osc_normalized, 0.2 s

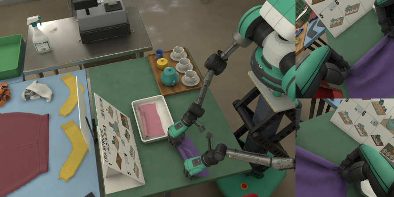R 524 69 33, 8 12 -99, 99 10 9, 0, tips 16 36 124, 21 50 125, 3 47 125, -13 47 122, -28 49 109. L 505 228 34, 6 -10 -99, -99 10 -7, 0, tips 16 -36 123, 21 -50 125, 4 -46 125, -12 -47 121, -28 -49 109. Base. Camera 759 861 1282, -10 -67 -73, -97 22 -7

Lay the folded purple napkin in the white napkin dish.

[-0.001, -0.001, 0.056, 0.000, 0.000, 0.000, 1.00, 0.000, 0.000, 0.000, 0.000, 0.000, 0.000, 0.000, 0.000, 0.000, 0.000, 0.000, 0.000, 0.000, 0.000, 0.000, -0.001, -0.001, 0.054, 0.000, 0.000, 0.000, 1.00, 0.000, 0.000, 0.000, 0.000, 0.000, 0.000, 0.000, 0.000, 0.000, 0.000, 0.000, 0.000, 0.000, 0.000, 0.000, 0.000, 0.000, 0.000]
